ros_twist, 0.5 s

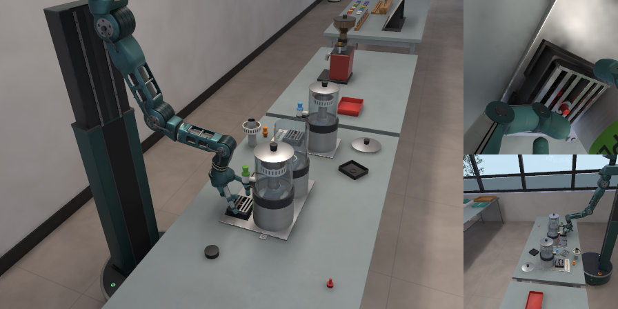R 451 105 36, 37 7 -93, 90 19 38, 81, tips 0 19 124, 55 32 153, -56 32 152. Base. Camera 1209 -819 1008, -54 65 -54, 79 61 -5

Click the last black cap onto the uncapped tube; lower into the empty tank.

twist: {linear: {x: -0.084, y: -0.018, z: 0.024}, angular: {x: 0.00, y: 0.00, z: 0.00}}
gripper: {position: 0.081}
thumb: {thumb_x: 0.000, thumb_y: 0.000, thumb_z: 0.000}
index: {index_x: 0.000, index_y: 0.000, index_z: 0.000}
middle: {middle_x: 0.000, middle_y: 0.000, middle_z: 0.000}
cmd_vel: {linear: {x: 0.000, y: 0.000}, angular: {z: 0.000}}
